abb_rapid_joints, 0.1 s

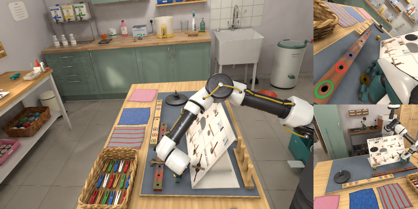R joints -35 118 82 -83 83 -36, 322 -561 17, -1 0 -100, -80 -61 0, 20, tips 17 23 106, 17 71 109, 6 45 63, -10 43 56, -22 41 51. Torso joints 277. Base. Camera 793 -138 770, -58 -63 -51, -69 72 -10
MoveAbsJ [-34.8,117.6,82.0,-83.1,82.7,-36.1], vmax, fine, tool0;
g_MoveTo 20.4;
Set_thumb [17.3,22.6,106.3];
Set_index [16.9,71.1,108.5];
Set_middle [6.4,44.9,62.8];
Set_ring [-10.4,43.1,55.6];
Set_little [-21.9,41.5,50.9];
Set_torso [276.5];
Set_base [0.0,0.0,0.0];

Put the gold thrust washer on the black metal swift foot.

MoveAbsJ [-34.8,117.5,82.0,-83.2,82.7,-36.1], vmax, fine, tool0;
g_MoveTo 29.3;
Set_thumb [16.3,16.6,106.3];
Set_index [16.1,78.4,107.5];
Set_middle [6.4,43.9,68.8];
Set_ring [-10.4,42.1,59.6];
Set_little [-21.9,40.5,53.9];
Set_base [-0.1,-0.1,0.0];
